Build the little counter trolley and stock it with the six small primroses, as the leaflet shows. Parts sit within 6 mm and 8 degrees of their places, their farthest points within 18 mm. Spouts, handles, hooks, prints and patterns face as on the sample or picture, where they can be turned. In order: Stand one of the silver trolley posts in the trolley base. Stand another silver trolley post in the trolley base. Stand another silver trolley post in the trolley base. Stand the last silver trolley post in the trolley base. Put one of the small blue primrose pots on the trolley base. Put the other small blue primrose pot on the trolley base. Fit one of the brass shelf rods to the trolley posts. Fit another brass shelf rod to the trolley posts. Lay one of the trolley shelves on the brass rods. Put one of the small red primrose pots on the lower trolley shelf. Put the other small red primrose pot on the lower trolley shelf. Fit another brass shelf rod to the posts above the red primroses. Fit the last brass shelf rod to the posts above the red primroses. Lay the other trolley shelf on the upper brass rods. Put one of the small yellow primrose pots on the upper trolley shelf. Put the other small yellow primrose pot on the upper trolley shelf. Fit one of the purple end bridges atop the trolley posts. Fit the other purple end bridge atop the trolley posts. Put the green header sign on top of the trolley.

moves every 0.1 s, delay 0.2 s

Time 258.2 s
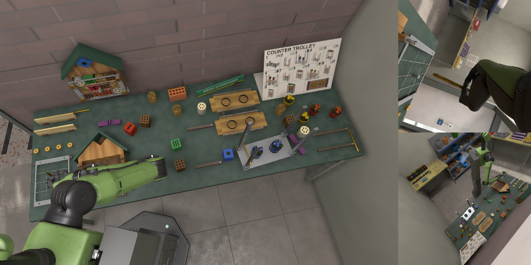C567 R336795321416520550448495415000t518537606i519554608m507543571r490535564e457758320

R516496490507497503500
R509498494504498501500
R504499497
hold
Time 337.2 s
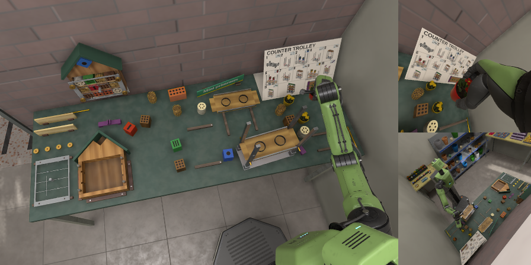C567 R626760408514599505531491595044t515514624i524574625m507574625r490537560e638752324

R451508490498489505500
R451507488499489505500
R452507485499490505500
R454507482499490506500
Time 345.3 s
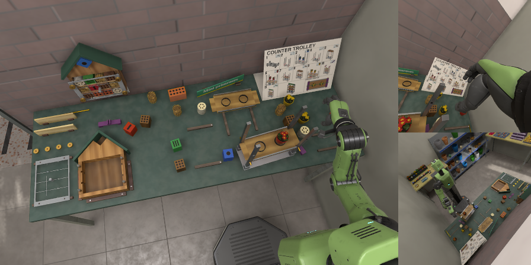C567 R625734373502594535521465591066t513507624i521588626m504588626r490536560e644763311

B558497440
R501500500 B557497441
B552497446
B543498454
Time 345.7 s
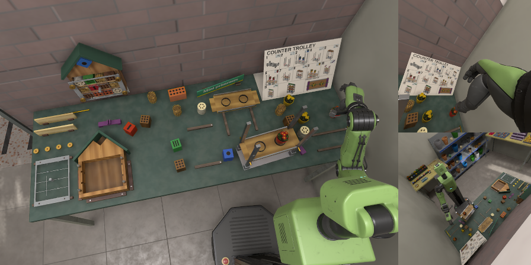C567 R646735389508594534537466586066t513507624i521588626m504588626r490536560e653763323

B531499469
B515500485
R498498497
hold
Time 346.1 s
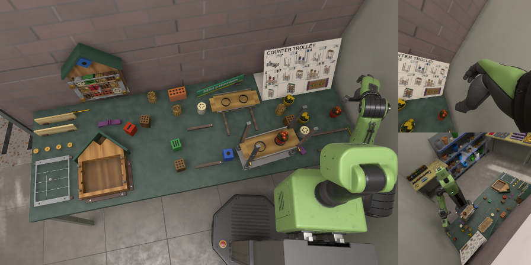C567 R660735397512594532545466582066t513507624i521588626m504588626r490536560e659763329

hold
hold
hold
R500501501
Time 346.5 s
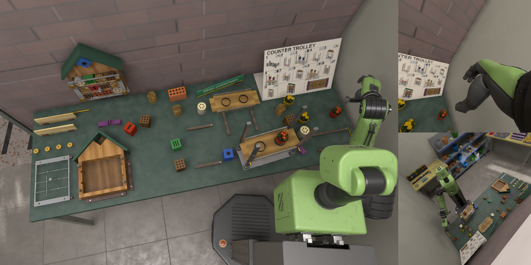C567 R659735395512594533545466582066t513507624i521588626m504588626r490536560e659763330

hold
hold
hold
R501503504499500500500t502497500i502501500m502501500r500502503
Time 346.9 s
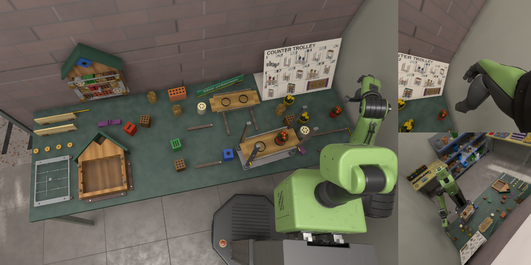C567 R659735396512594533545466582066t513507624i521588626m504588626r490536560e659763330

R502507509r500504506
R506515517497501501500
R510524524495502503500
R514532530495503503500
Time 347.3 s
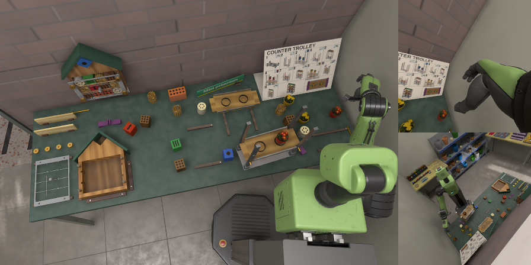C567 R661738399511595530546468583069t515505624i523589626m506589626r490540565e659763329

R517538533494503503500
R518542531494503503500
R518544528495503502500
R518547523495502502500
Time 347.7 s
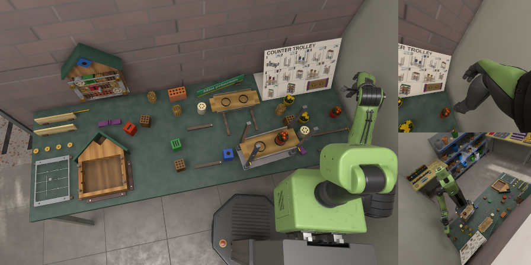C567 R668754412507597521551478583069t515504624i523589626m506589626r490540566e659764329

R519548520495502502500
R519549517495502502500
R519550514495502501500
R519551510495502501500
